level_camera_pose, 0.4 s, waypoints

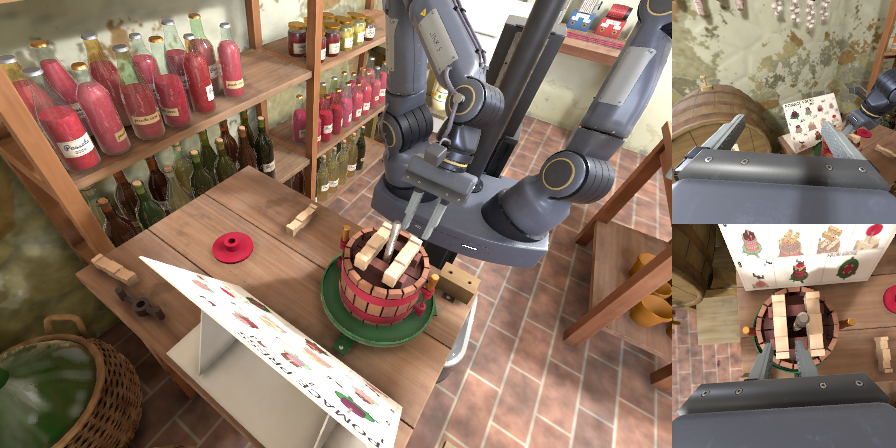R 182 438 425, -23 92 -33, -82 0 57, 31. L 518 239 323, -87 7 -48, -47 14 87, 110. Base. Camera 1439, 5 72 69, 100 -7 0
R546609356477592467418500557031 L630560331413507452453514587110 B500500500

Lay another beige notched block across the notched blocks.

R534608372477592467418500557049 L629560331
